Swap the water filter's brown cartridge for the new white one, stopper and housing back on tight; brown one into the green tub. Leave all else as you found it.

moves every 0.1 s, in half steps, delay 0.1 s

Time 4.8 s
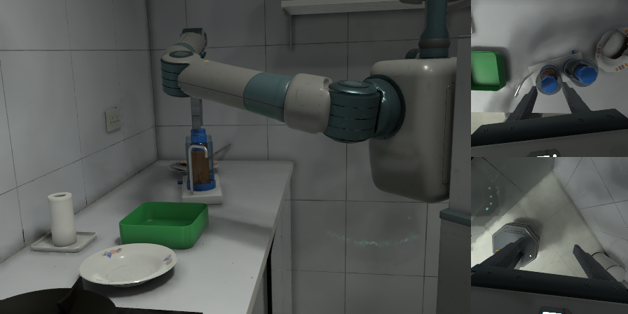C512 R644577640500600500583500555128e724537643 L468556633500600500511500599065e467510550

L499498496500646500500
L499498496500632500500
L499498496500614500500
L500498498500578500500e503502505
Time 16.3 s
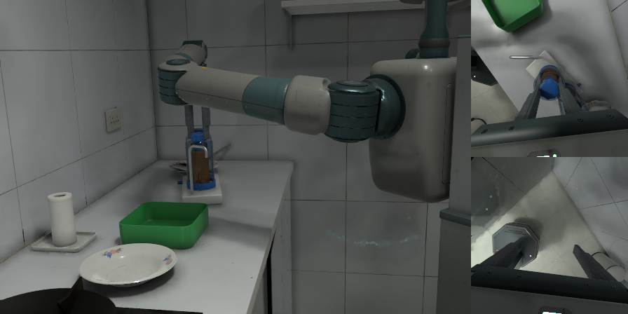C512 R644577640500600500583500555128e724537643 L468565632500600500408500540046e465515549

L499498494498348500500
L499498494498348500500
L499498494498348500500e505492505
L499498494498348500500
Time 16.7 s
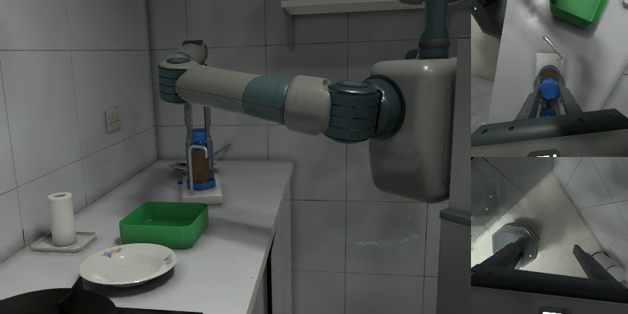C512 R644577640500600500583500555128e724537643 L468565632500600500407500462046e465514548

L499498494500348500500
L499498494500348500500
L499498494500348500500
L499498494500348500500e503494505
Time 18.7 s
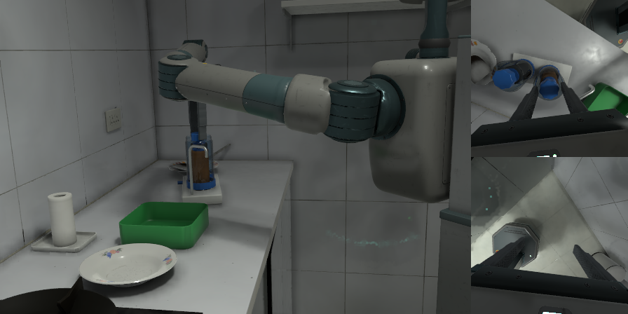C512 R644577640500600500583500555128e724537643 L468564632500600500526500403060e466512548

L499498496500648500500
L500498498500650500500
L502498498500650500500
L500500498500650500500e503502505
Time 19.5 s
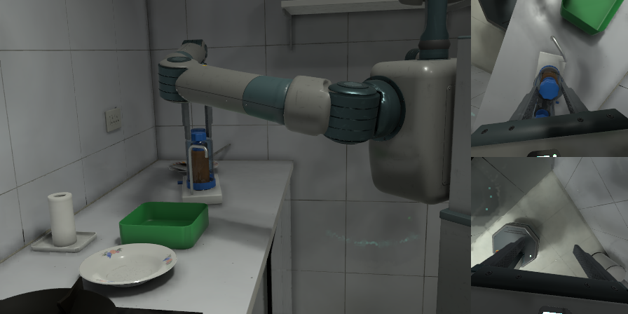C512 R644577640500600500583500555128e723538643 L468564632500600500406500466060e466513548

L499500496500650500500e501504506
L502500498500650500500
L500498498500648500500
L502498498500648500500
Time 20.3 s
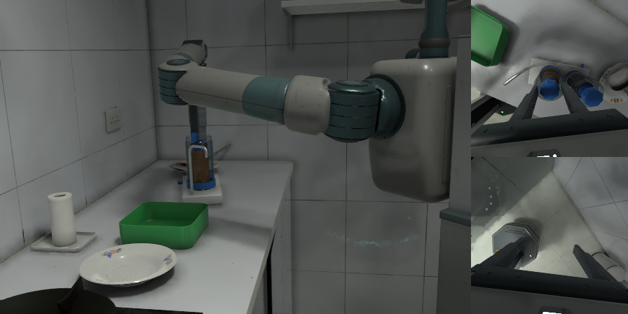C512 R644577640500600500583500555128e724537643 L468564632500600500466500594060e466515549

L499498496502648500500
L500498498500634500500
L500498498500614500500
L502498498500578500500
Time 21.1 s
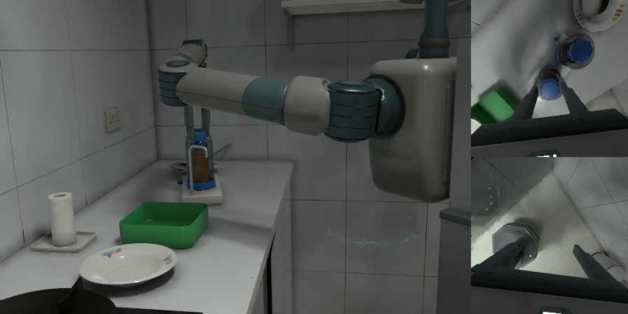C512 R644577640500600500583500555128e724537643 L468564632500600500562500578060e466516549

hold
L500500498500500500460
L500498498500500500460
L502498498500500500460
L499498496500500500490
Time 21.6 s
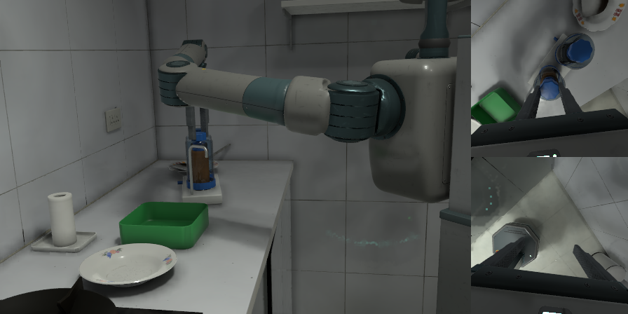C512 R644577640500600500583500555128e724537643 L468564632500600500563500578046e466516549

L499498496500496500490
L499498496500470500490
L499498496500438500500e502496502
L499498496500402500500
L499498496500378500500
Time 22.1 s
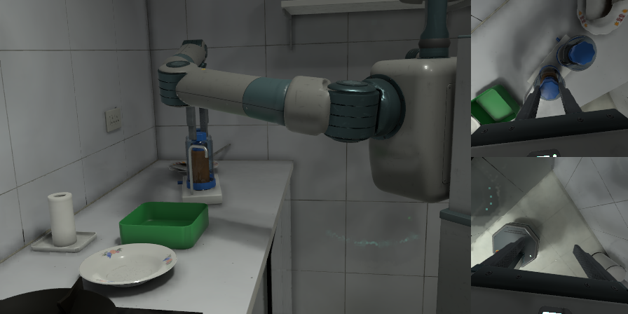C512 R644577640500600500583500555128e724537643 L468564632500600500553500585046e466516549

L499498496500362500500e502496502
L499498496500354500500
L499498496500352500500
L499498496500350500500e503496503
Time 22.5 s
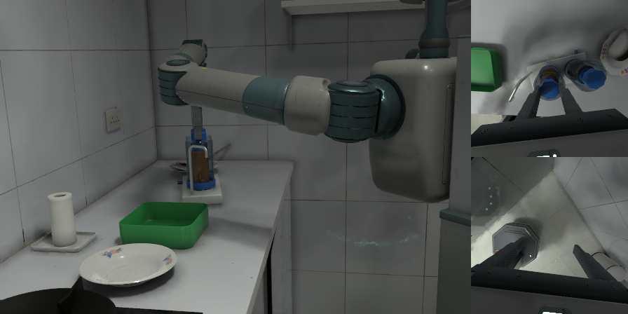C512 R644577640500600500583500555128e724537643 L468564632500600500479500598046e466515549

L499498494500350500500
L499498494500350500500
L499498494500350500500e503494503
L499498494498350500500
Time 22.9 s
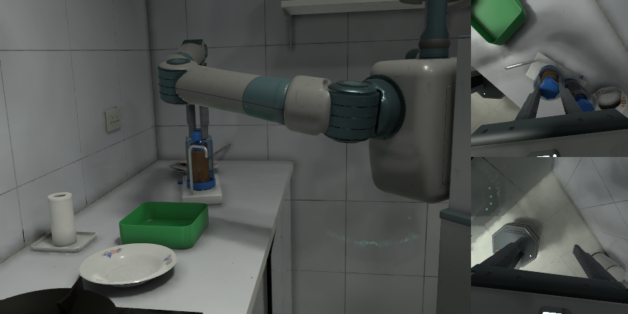C512 R644577640500600500583500555128e724537643 L468564632500600500422500562046e465514549

L499498494498350500500
L499498494498350500500
L499498494500350500500e503494503
L499498494500350500500
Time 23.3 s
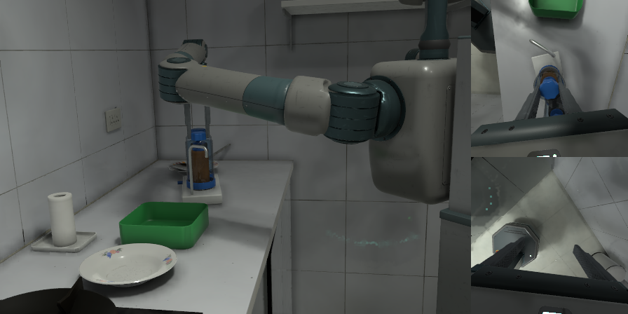C512 R644577640500600500583500555128e723538643 L468564632500600500401500488046e466514548

L499498494500350500500
L499498494500350500500
L499498496500350500500e503496505
L499498496500350500500
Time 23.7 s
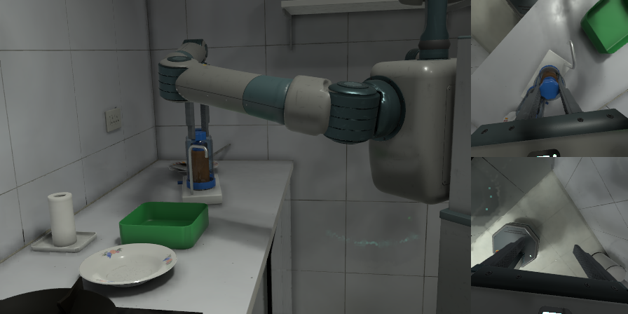C512 R644577640500600500583500555128e723538643 L468564632500600500439500421046e466513548

L499498496500350500500
L499498496500350500500e503496505
L499498494500350500500
L499498494500354500500e503494503
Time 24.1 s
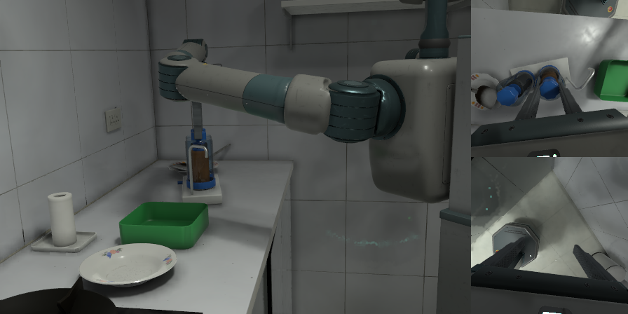C512 R644577640500600500583500555128e724537643 L468564632500600500523500403046e466512548

L499498494500366500500
L499498496500386500514
L499498496500422500500
L499498496500456500500
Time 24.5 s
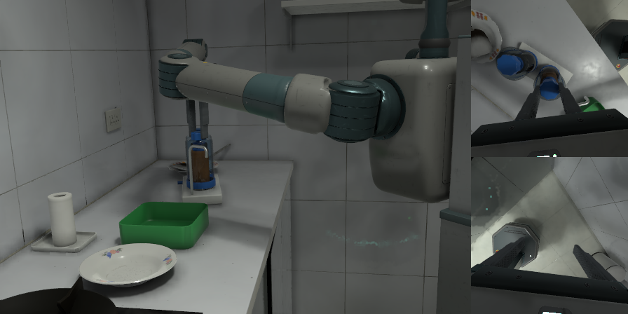C512 R644577640500600500583500555128e724537643 L468564632500600500576500435058e466511548

hold
L502498498500498500500
L502498498500528500500e503500505
L502498498502560500500
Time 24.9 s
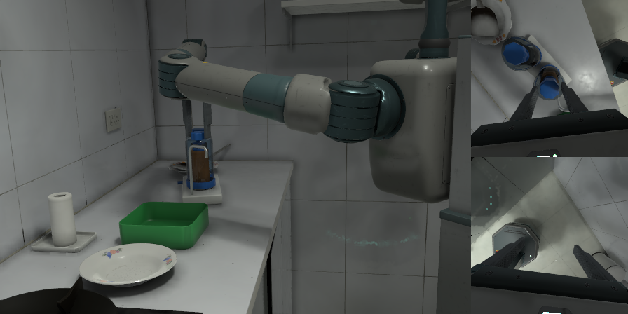C512 R644577640500600500583500555128e724537643 L468564632500600500586500450060e466511548

L500498498502596500500
L499500496500622500500e502502502
L499500496500636500500
L499500496500644500500
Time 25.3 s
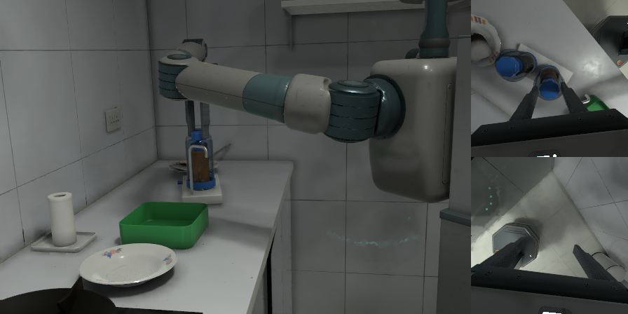C512 R644577640500600500583500555128e724537643 L468564632500600500560500420060e466512548

L500498498500646500500
L500498498500648500500e503504505
L499498496500648500500
L501498496500648500500
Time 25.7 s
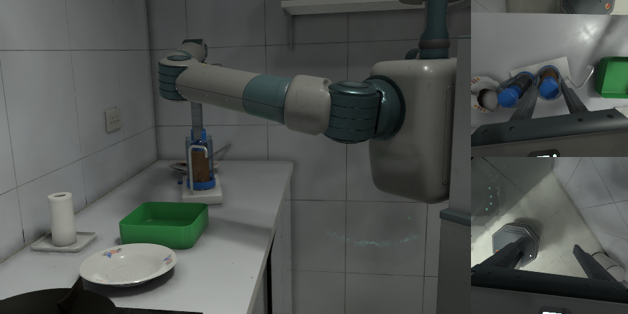C512 R644577640500600500583500555128e723538643 L468564632500600500489500401060e466513548

L501498496500646500500
L500500498500646500500e503504505
L500500498500646500500
L500498498500648500500
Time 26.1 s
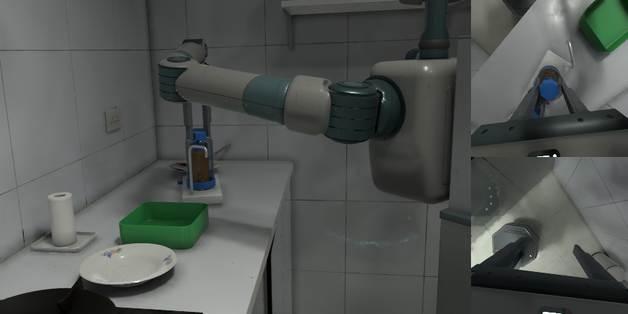C512 R644577640500600500583500555128e723538643 L468564632500600500417500445060e466513548

L500498498500648500500
L499498496500648500500
L499500496500648500500e502506508
L501498496500648500500
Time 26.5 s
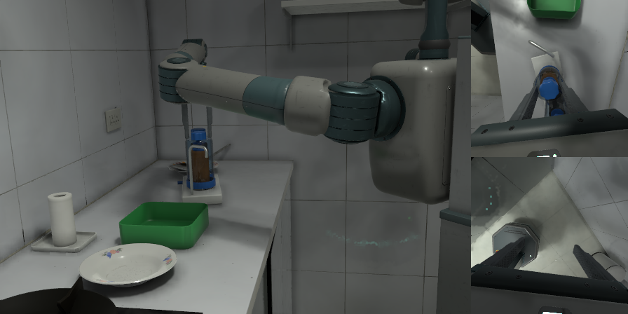C512 R644577640500600500583500555128e723538643 L468564632500600500400500510060e466514549

L502498498500648500500
L502498498500648500500e503502505
L500498498500648500500
L500498498502646500500
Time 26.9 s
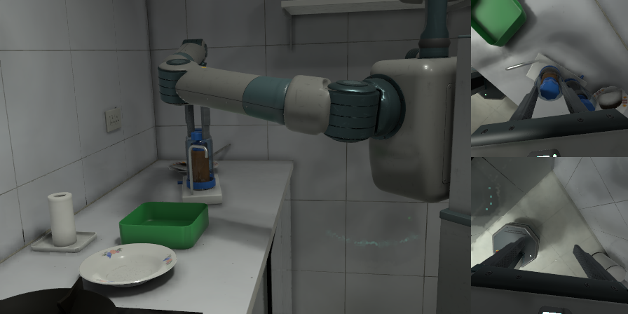C512 R644577640500600500583500555128e724537643 L468564632500600499444500583060e466515549

L500498498502646500500e502500502
L499500496502644500500
L499498496500632500500
L499498496500614500500
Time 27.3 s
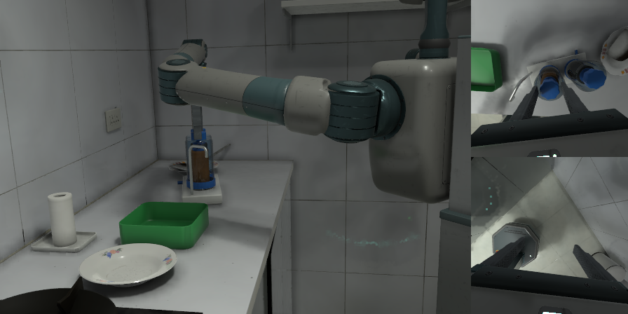C512 R644577640500600500583500555128e723538643 L468564632500600500517500598060e466515549

L500498498500578500500
hold
hold
hold
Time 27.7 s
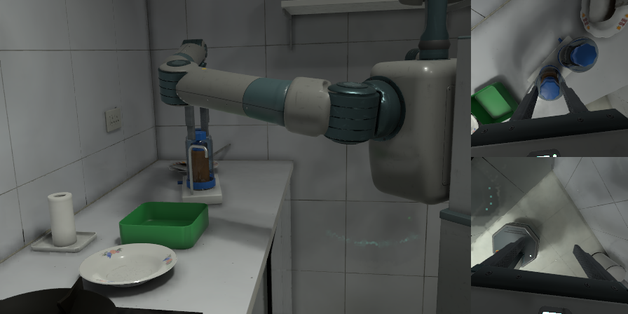C512 R644577640500600500583500555128e723538643 L468564632500600500555500584060e466515549

hold
hold
L501498496500500500460
L501498496500500500460
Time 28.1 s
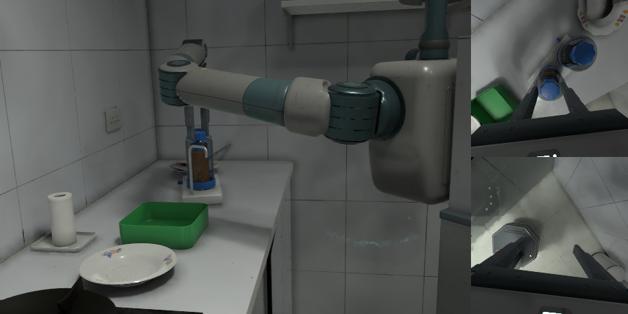C512 R644577640500600500583500555128e723538643 L468564632500600500557500582052e466515549

L501498496500500500460
L499498496500500500490
L499498496500496500490
L499498496500472500490
L499498496500440500500e502494502
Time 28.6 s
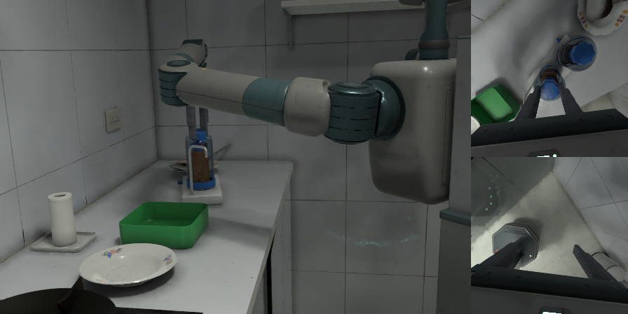C512 R644577640500600500583500555128e723538643 L468564632500600500556500583046e466515549

L499498496500404500500
L499496496500380500500
L499496496500364500500
L499496496500358500500
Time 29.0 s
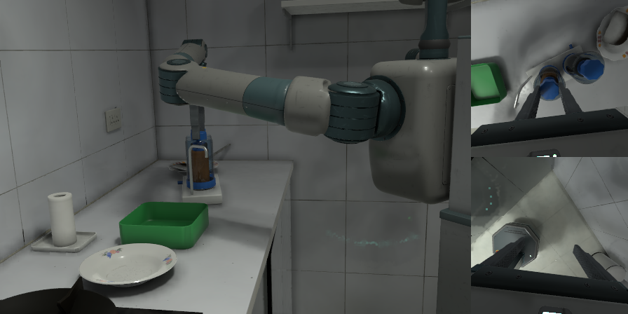C512 R644577640500600500583500555128e723538643 L468564632500600500502500600046e466515549

L499496496500354500500e502494502
L499496496500354500500
L499496496500354500500
L499496496500354500500
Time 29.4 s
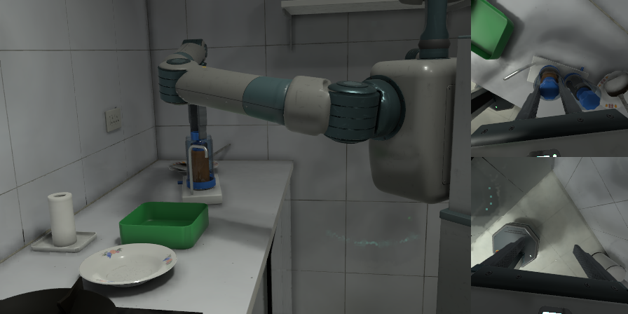C512 R644577640500600500583500555128e723537643 L468564632500600500440500580046e466514549

L499496496500354500500e503496505
L499496496500354500500
L499496496500352500500
L499496496500352500500e503494505
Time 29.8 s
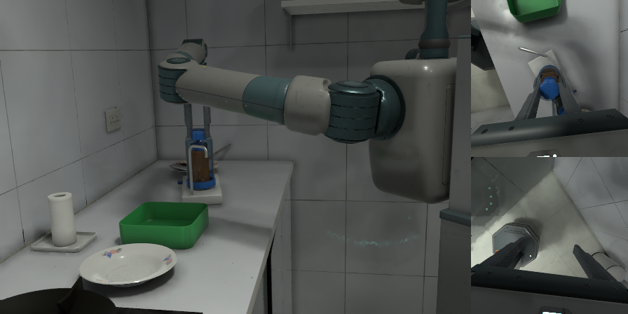C512 R644577640500600500583500555128e723537643 L468564632500600500401500515046e466514549

L499496496500352500500
L499496496500354500500
L499496496500354500500
L499496496500354500500e503496505
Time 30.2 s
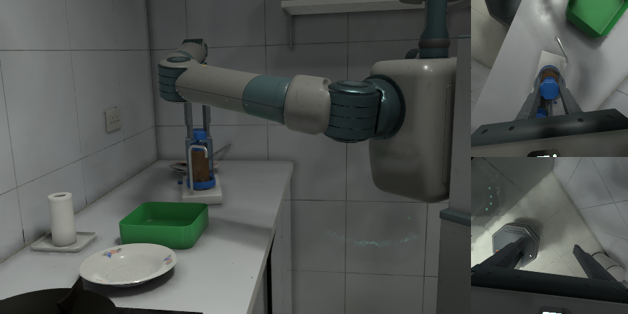C512 R644577640500600500583500555128e724537643 L468564632500600500419500442046e466513548

L499494496500354500500
L499494496500354500500e505488505
L499492496500354500500
L499492496500354500500
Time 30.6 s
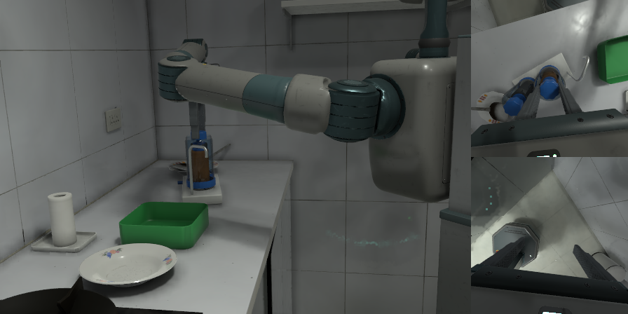C512 R644577640500600500583500555128e724537643 L468564632500600500492500400046e466512548

L499490496500352500500
L499490496500356500500e505490505
L499490496500368500500e505488505
L499490496500388500500e505488505
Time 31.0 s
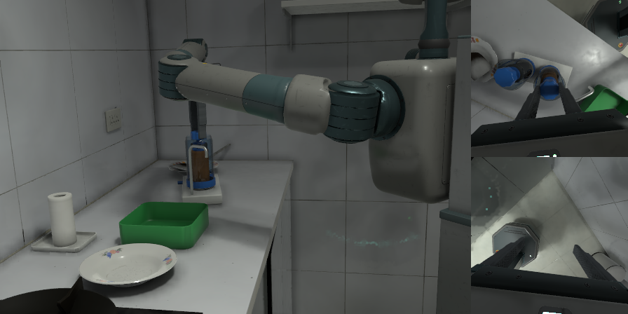C512 R644577640500600500583500555128e724537643 L468563632500600500556500417046e466512548

L499492496500424500500
L501498496500458500500
L500498498500482500500
hold
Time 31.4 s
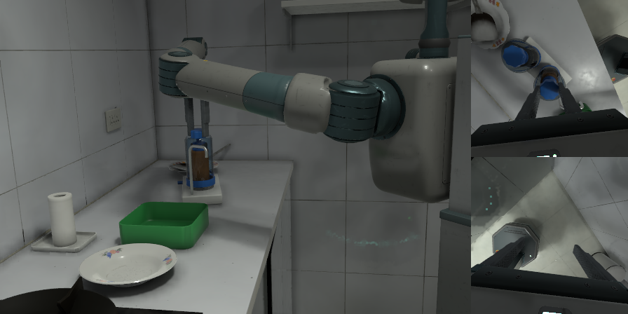C512 R644577640500600500583500555128e724537643 L468563632500600500584500446046e466510548

hold
hold
L501476496500508500500
L501452496500516500500
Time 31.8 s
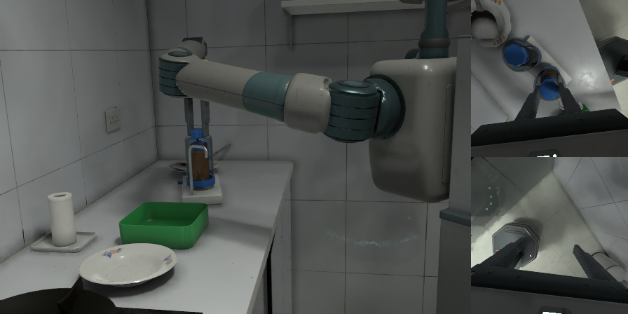C512 R644577640500600500583500555128e724537643 L468562632500600500585500448046e466510548

L501412496500530500500
L502380498502540500500e528438516
L502356498502548500500e539414518
L503348497500550500500e550404521
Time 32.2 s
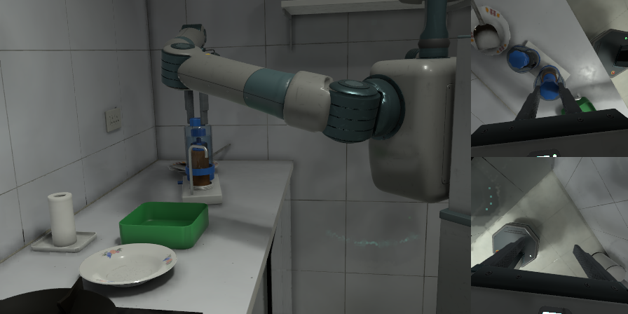C512 R644577640500600500583500555128e724537643 L468547632500600500574500433046e469502550

L514354497500552500500e556398522
L531372499500554502500e558402520
L566410503500554502500e550418511
L600450506500554502500e537446510
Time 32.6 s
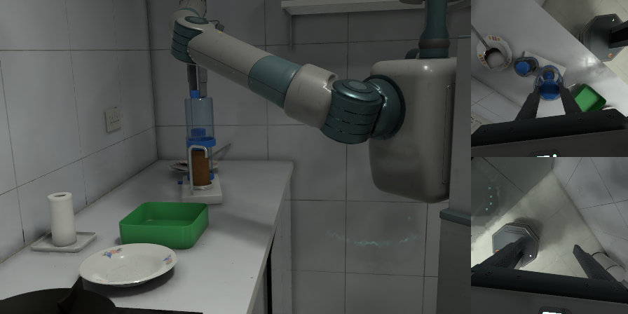C512 R644577640500600500583500555128e724537643 L470529632500600500555499417046e475490552

L621496507500554500500e521480510
L621534507500554498500e507508513
L608572506500554498500e493532514
L591600504500554498500e485548516
